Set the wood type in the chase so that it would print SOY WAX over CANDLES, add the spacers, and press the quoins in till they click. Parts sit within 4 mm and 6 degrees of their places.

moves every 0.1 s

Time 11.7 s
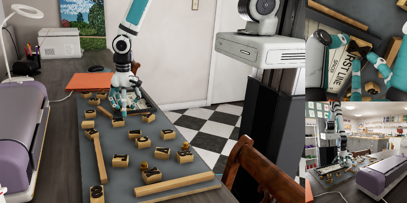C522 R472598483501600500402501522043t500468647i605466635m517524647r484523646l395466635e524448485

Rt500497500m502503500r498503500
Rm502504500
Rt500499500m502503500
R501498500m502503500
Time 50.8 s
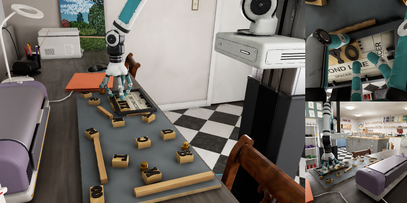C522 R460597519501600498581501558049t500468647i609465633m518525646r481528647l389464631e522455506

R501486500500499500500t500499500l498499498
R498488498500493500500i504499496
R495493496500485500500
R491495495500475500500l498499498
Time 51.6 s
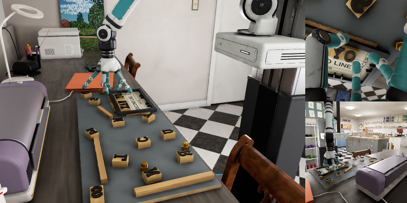C522 R452591515501600499520501598051t500467647i612464630m519527646r481527646l388463630e521455502

R483499491500456501500
R483500490500456501500
R483502491500457501500l498499498
R484502491500457500500
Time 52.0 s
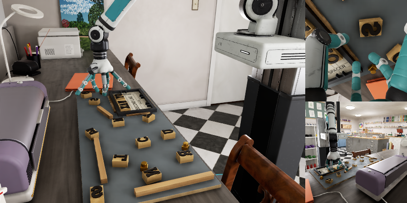C522 R444592511501600500456500590051t500467647i613463629m519527646r481527646l389464630e518459500

R484503491500457500500
R485502492500461501500l499500499
R488502493500467501500
R491501495500475501500
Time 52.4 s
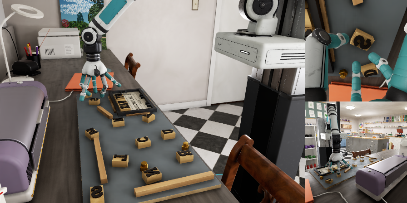C522 R438594507500600500415500553051t500467647i613463629m519527646r481527646l388464630e515465498

R494501497499484500500
R498500498499492500500
hold
R501499500
hold
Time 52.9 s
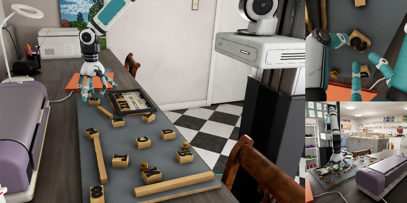C522 R436594506500600500410500544051t500467647i613463629m519527646r481527646l389464631e515466498

R501500501
R501505501
R501510501t500502499m500499500r500499500
R501510501t500506499m498497500r502496500
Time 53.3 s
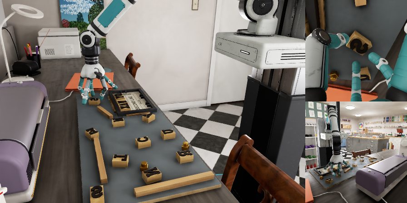C522 R436597507500600500410501544050t500467646i613463629m519527646r481527646l389464631e514468498

R501507501t500505500
R501504500t500504500m498497500r502496500
Rm498497500r502497500
Ri499500501m499499499r501499499l499500499
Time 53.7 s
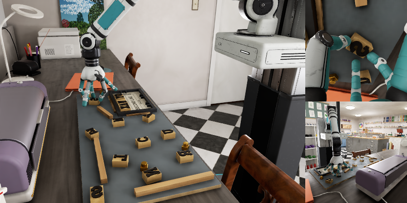C522 R436599507500600500410500544042t500472647i613463629m518525647r483523646l389464631e513470498

Rt500501499i496501504l501500501
R501498500t500503499i495502504m499498499r501499499
R501493500i496501503l501501501
R501487500l501501501
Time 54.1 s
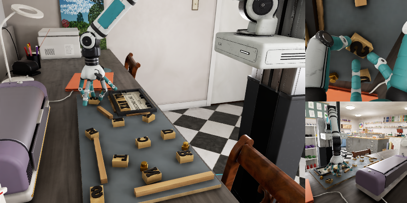C522 R436597507500600500410500544041t500473646i608465633m518525646r484522645l391464632e514469498

R501481500i497501502
R502479501l501500501
R506483505500498500500t500501500
R512489511500494500500
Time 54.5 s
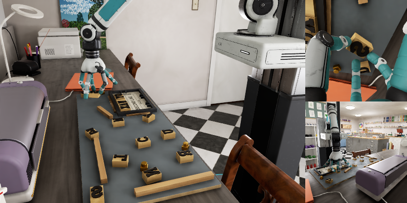C522 R438590508500600500409500542041t500472646i605466635m518525646r484522645l391465633e516463498

R520492518500490500500
R525493523500486500500
R530497527499484500500
R532501528499483500500
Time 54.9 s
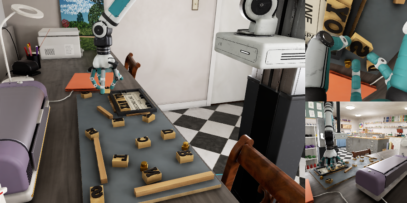C522 R449588518500600499402500522041t500472647i605466635m517525646r484522645l392465634e521456503

R529504526499484500500
R525505522500486499500
R519504517500490499500
R512502511500494500500
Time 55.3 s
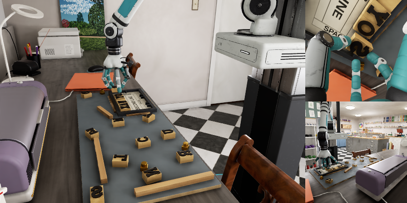C522 R458590527500600498400501503041t500472647i605466635m517525646r484522645l392465634e524452509

R507501505500497500500
hold
hold
hold
R500507499
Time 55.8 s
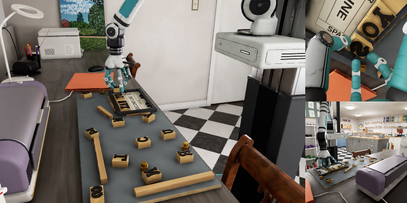C522 R459591528501600498400501501041t500472647i605466635m517525646r484522645l392465634e524452509

R500514499
R500515499
R500511499
R500507498t500501500m500499500
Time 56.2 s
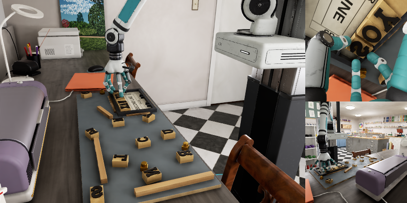C522 R459597527501600498400501501041t500472647i605466635m517525646r484522645l392465634e522456510

R500503497t500499500m500501500
Rm501501500r499501500
Rt500499500
Rt500499500m501501500r499502500
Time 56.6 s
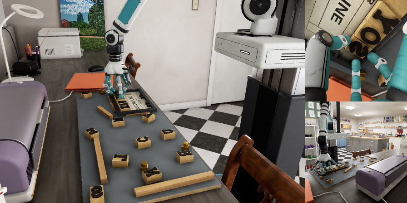C522 R459598527501600498400501501043t500471647i605466635m518526646r484522645l392465634e521457510

Rt500498500m501502500r499502500
Rt500498500m501501500
Ri501500500m500499500
R501498500t500498500i504499497m500499500r499502501l498499498
R501492500t500498500i505498496m501500500r498503501l497499497
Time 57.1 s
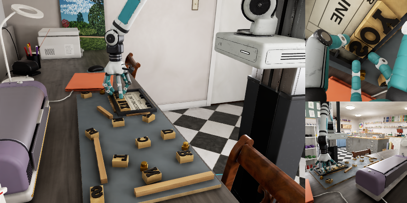C522 R458598527501600498400501501046t500468647i607465634m519526646r483524645l392465633e522457510

R501486499500499500500i505498496m501501500l496499496
R502487491500497500500i504499496
R503492480500495500500
R503494466500491500500i501500499l497499498
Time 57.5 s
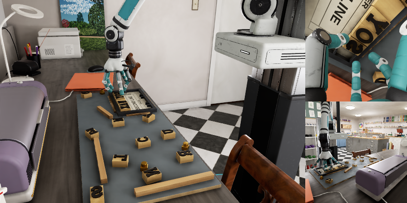C522 R459593523501600498400501497050t500467647i611464631m520527646r481527646l391465633e523453507

R503493456500488500500i504499496
R503492448500487500500i504499496l496499496
R504493444500486500500i504499496
R504494442500485500500
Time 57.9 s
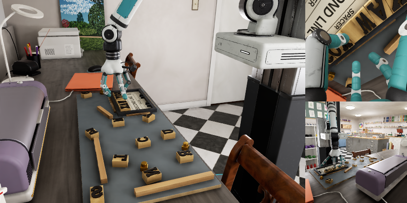C522 R460590501501600499402501478050t500467647i610465632m520527646r481527646l388464630e524449495

R505495442500484500500i502499498
R505496442500484500500
R504496443499485500500
R504497443499485500500i503499497
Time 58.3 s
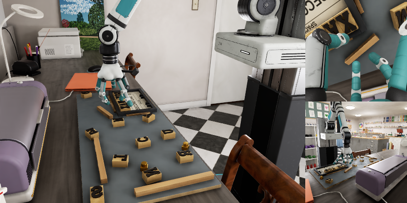C522 R461589476501600500410501456050t500467647i610464632m520527646r481527646l387464629e525447482

R504498443499485501500
R504499443500485500500
R504499443500485500500
R504500443499485500500
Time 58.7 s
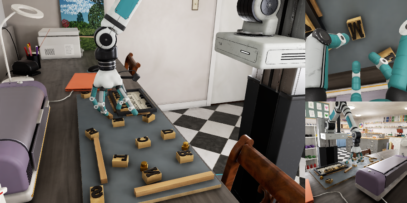C522 R463589450501600500423501437050t500467647i611464631m520527646r481527646l387464629e526448468

R504500444499485500500
R504501444499485500500
R504501443499485501500
R504502443499485501500
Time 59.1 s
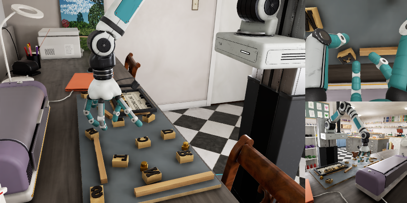C522 R464589425501600500439501421050t500467647i611464631m520527646r481527646l387464629e528453455

R504502443500485500500
R504502444500485500500
R504503444499485500500
R504503444499485500500
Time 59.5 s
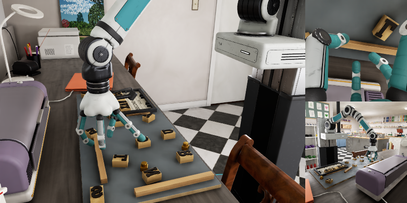C522 R465591400501600501458501409050t500467647i611464631m520527646r481527646l387464629e530462443

R504503443499485501500
R504503443499485501500
R504504445499485500500
R504503450499486500500
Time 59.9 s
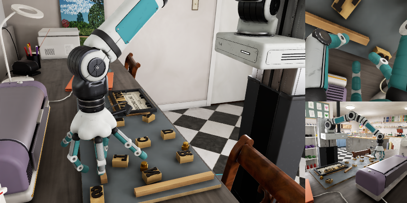C522 R467593375500600501480501402050t500467647i611464631m520527646r481527646l387464629e532476432

R503502457499488501500
R503501469499492501500
R502501481499495500500
R501500491
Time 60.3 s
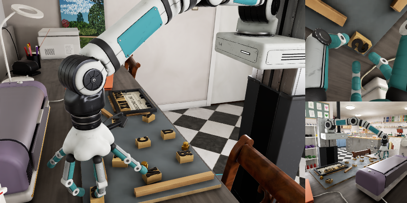C522 R467594360500600500494500400050t500467647i611464631m520527646r481527646l387464629e534489426

R501499498
hold
hold
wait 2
R501499502
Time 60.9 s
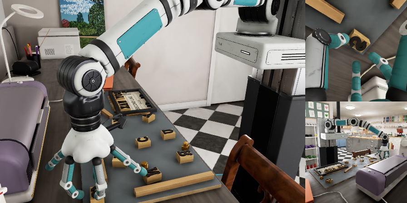C522 R468594359500600500494500400050t500467647i611464631m520527646r481527646l387464629e534490426

R501498503
hold
hold
hold
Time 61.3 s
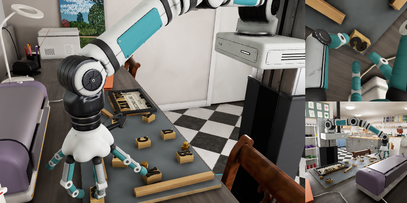C522 R468594360500600500494500400050t500467647i611464631m520527646r481527646l387464629e534489426

R500504501
R499510501t500503499i502499498m499499500r500499500
R500511501t500506499m497496500r502497500
R501507501t500506500
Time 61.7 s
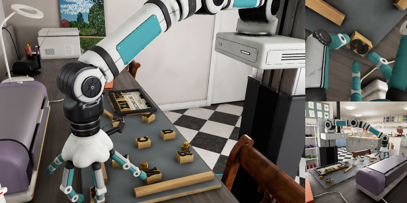C522 R467598360500600500494500400048t500469646i612464630m519526646r481526646l387464629e533493426

Rr502497500
R501500502t500500499m499499500r500499500l501500501
Rt500501499i499500501m499499499l504501503
Rt500503499i498501502m498497499r501498500l505501504
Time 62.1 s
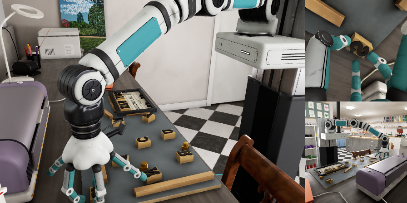C522 R467599360500600500494500400043t500471646i612463630m517525647r483524646l388464630e533494426

R501498501i497501503l505501504
R501493501
R501487501i498501502m499497499l502501502
R501481501l503501502
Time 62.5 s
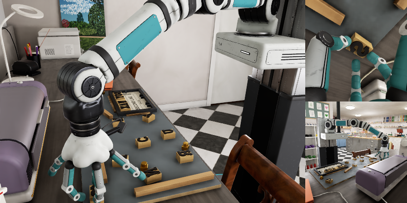C522 R467596360500600500494500400041t500472647i610464632m517525647r484522646l393465633e534492426

R501478503500501500500l503501502
R502482511501503500500
R504488521501507500500
R506491534500511500500
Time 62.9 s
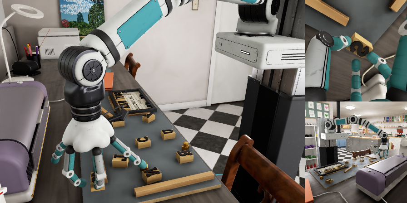C522 R468590364500600501489501401041t500472647i609465633m517525647r484522646l395466635e534482427

R507491546500515500500
R509491554500517500500
R510492558500519500500
R510493559500520500500
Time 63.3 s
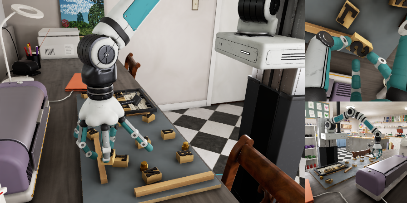C522 R471587385500600500464500407041t500472647i609465633m517525647r484522646l395466635e534461437

R509494558500519500500
R509496558501519499500
R510497559501519499500
R509498559500519500500
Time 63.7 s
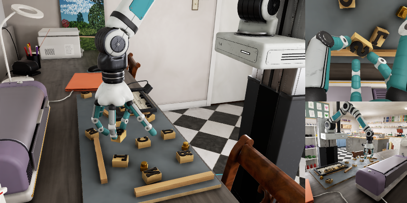C522 R475585411500600500439500421041t500472647i609465633m517525647r484522646l395466635e535449449

R509499559500520500500
R510501558501520500500
R509502558501519500500
R509502558500519500500
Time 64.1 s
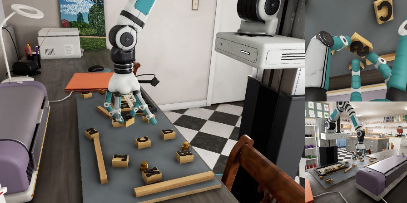C522 R479586436500600500418500442041t500472647i609465633m517525647r484522646l395466635e535441461

R509502559500519500500
R509503559501519500500
R509504559501520500500
R510505558500520500500
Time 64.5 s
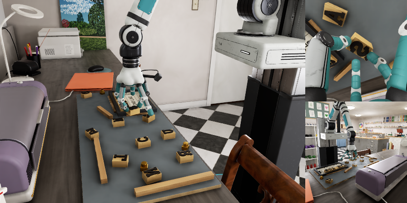C522 R482587461500600500405500469041t500472647i609465633m517525647r484522646l395466635e534438473

R510505557500519500500
R509504553501517500500
R507504546501515500500
R505503533501511500500
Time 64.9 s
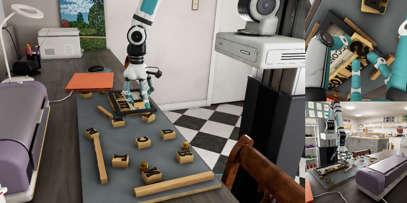C522 R486590483499600500400499494041t500472647i609465633m517525647r484522646l395466635e533437485

R504502521500507500500
R503500510
R501499503501501500500
hold
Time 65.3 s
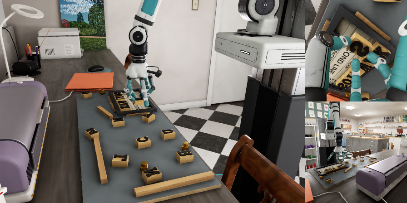C522 R487590489500600500400500501041t500472647i609465633m517525647r484522646l395466635e533437489

hold
hold
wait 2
R501500500
hold
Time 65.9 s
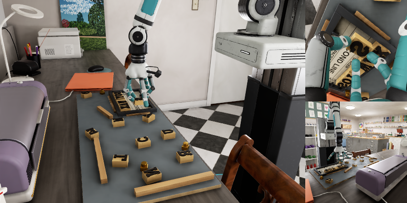C522 R487590489500600501400500501041t500472647i609465633m517525647r484522646l395466635e533437488

hold
hold
R501507500499499500500
R501514499m500496499
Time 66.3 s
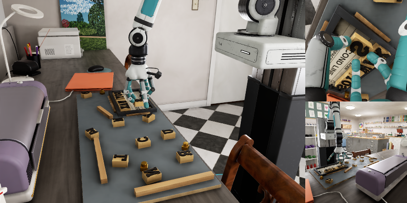C522 R487593489500600500400500500041t500472647i609465633m517525647r484522646l395466635e532438488

R501515499500499500500
R501511500t500502499m500497499
R502507500t500501500m499500500
R501503499t500499500m499501500
